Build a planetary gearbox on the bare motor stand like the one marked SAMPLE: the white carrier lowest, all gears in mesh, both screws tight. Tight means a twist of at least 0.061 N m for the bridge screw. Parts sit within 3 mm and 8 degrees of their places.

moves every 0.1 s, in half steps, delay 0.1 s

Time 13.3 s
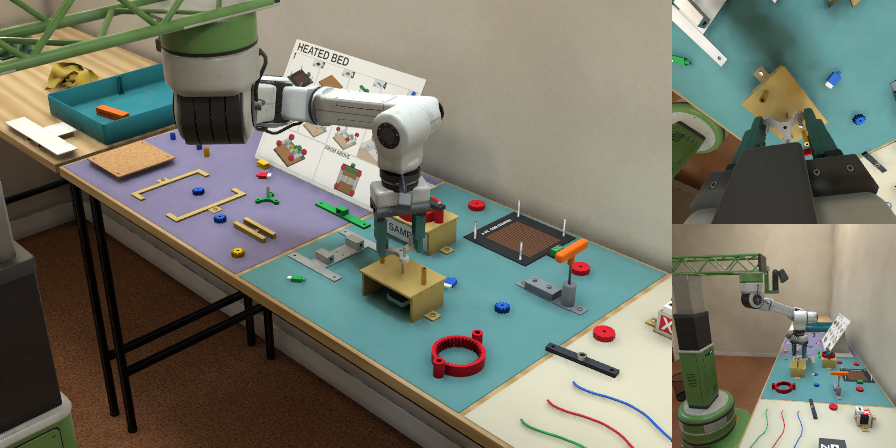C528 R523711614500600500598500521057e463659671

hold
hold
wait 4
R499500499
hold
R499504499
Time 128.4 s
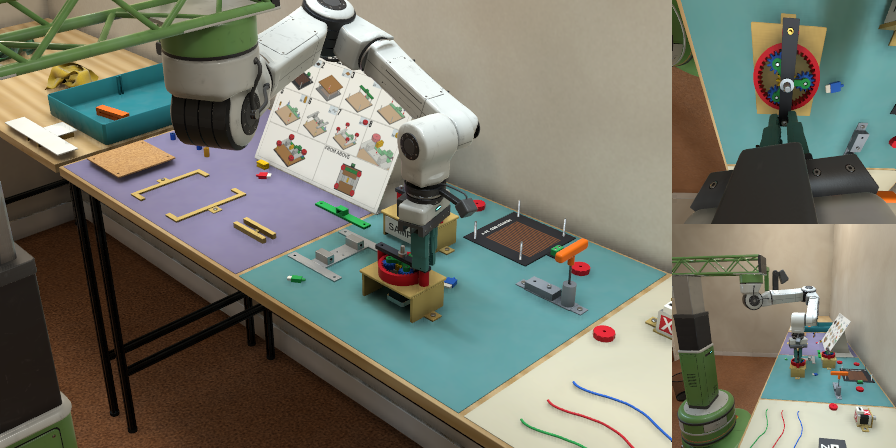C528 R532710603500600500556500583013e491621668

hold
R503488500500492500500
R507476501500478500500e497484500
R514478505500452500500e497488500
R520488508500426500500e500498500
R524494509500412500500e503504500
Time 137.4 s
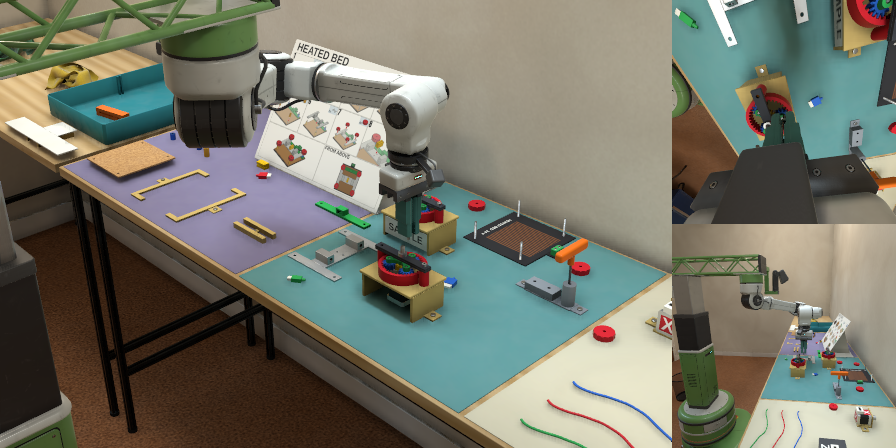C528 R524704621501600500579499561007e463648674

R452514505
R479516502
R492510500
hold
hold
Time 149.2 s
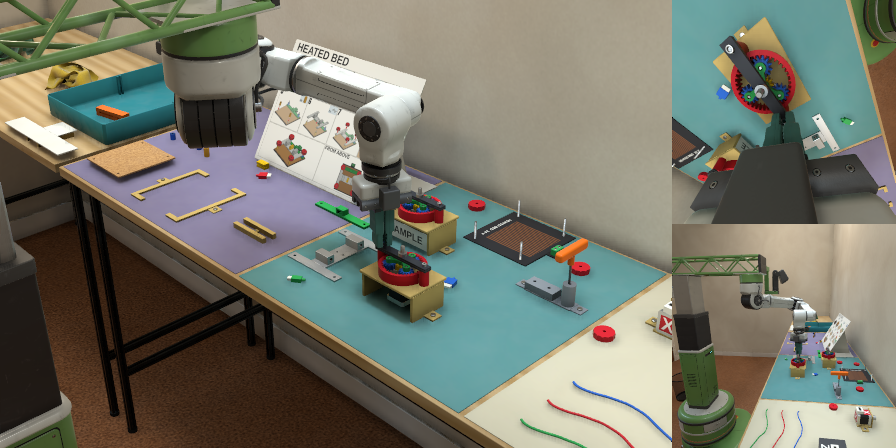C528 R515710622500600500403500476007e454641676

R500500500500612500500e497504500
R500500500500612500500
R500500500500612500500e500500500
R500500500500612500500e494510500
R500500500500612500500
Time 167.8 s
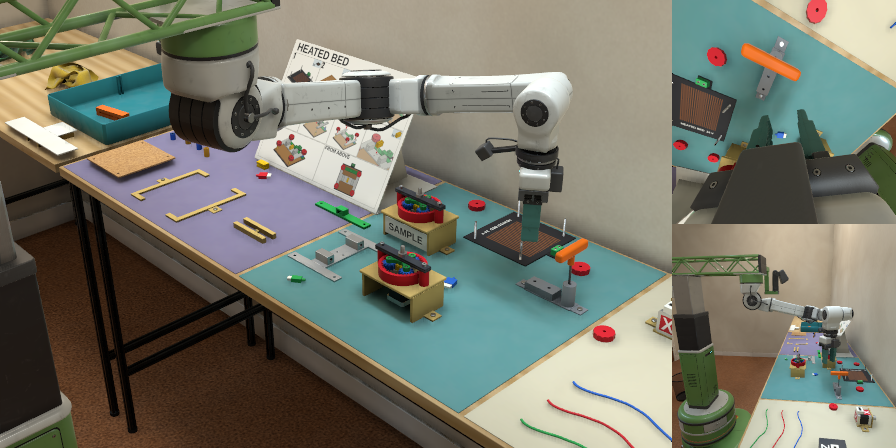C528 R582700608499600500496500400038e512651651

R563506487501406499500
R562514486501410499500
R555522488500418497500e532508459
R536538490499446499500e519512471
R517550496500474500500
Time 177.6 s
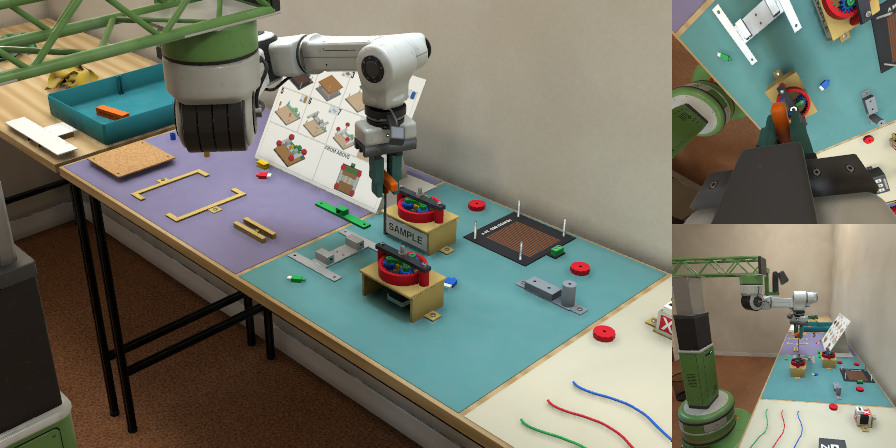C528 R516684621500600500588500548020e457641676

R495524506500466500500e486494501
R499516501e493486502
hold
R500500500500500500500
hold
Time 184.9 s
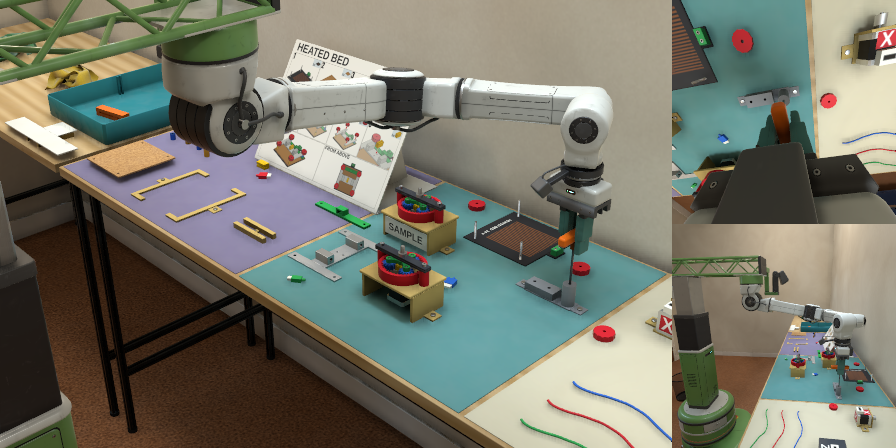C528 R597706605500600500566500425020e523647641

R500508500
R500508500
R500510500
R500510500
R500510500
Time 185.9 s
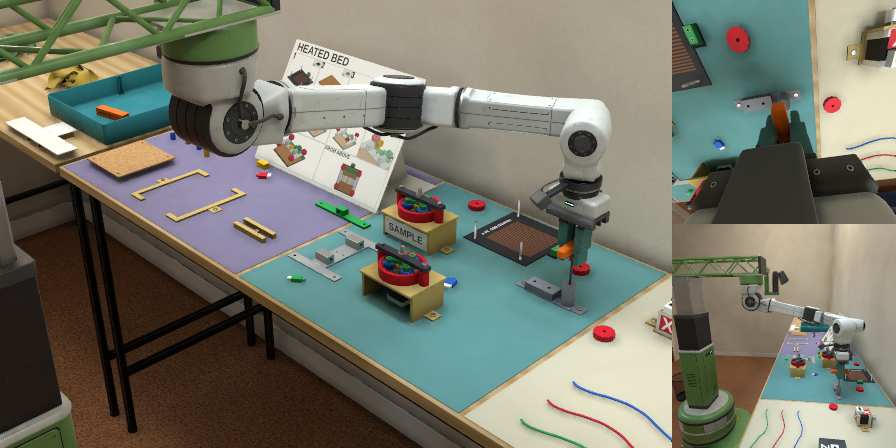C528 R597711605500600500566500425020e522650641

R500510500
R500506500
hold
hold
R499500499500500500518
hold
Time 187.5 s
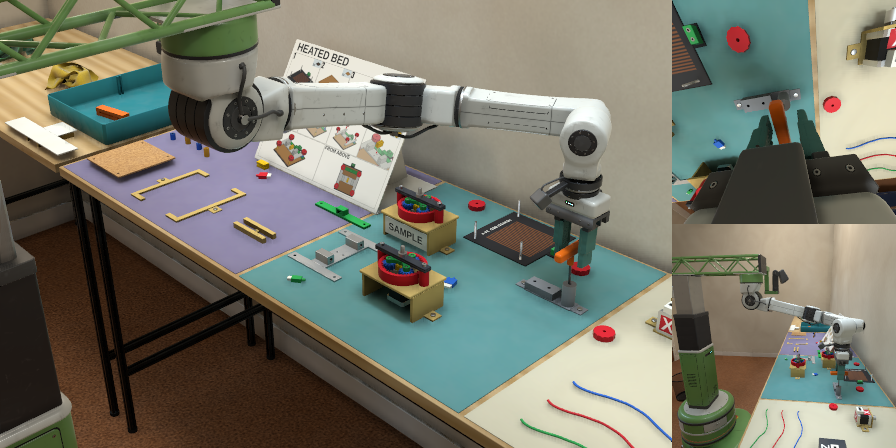C528 R597709605500600500566500425038e522649640

R480436498500500500540
R466446496500500500540
R466464496501500501540
R473478497501500501533
R486490498500500500500
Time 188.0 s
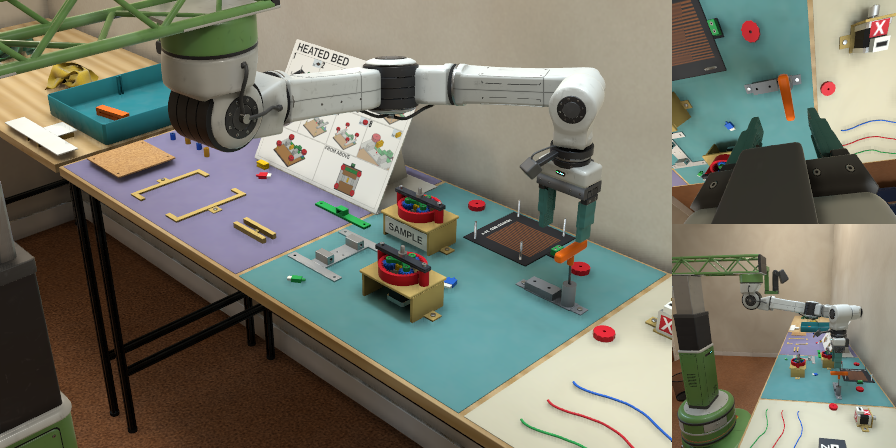C528 R590695604500600501567501425074e519642646

hold
hold
hold
hold
hold
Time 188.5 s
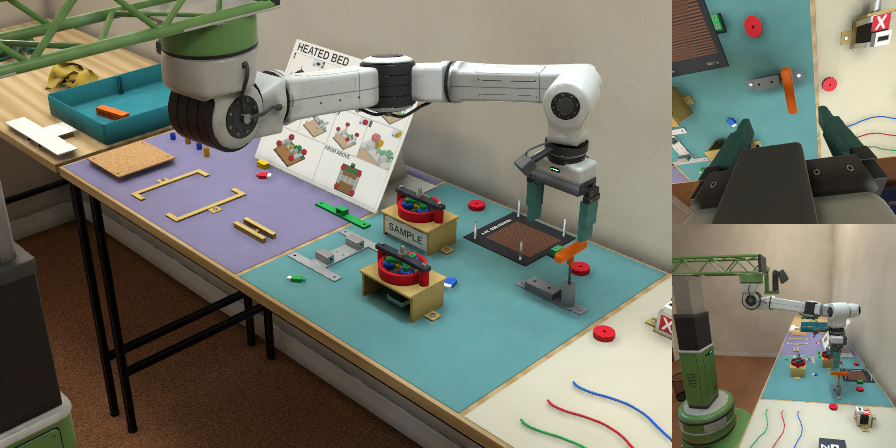C528 R589694604500600500567500425094e519642646

hold
hold
hold
hold
hold
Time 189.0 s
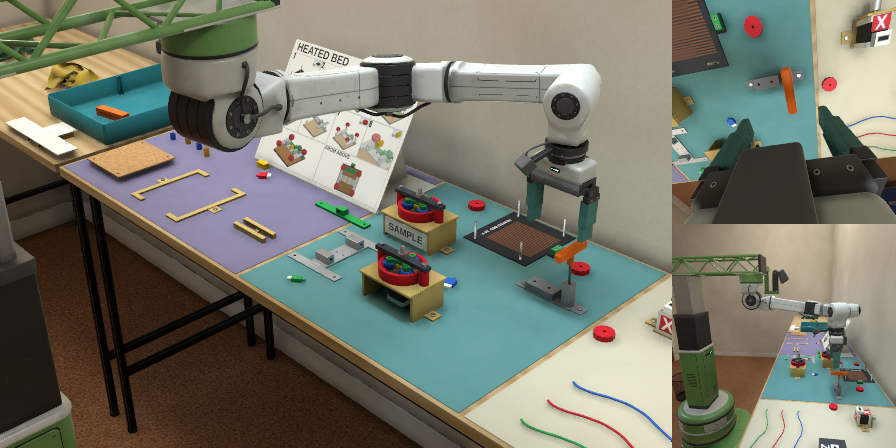C528 R589694604500600500567500425094e519642646

done
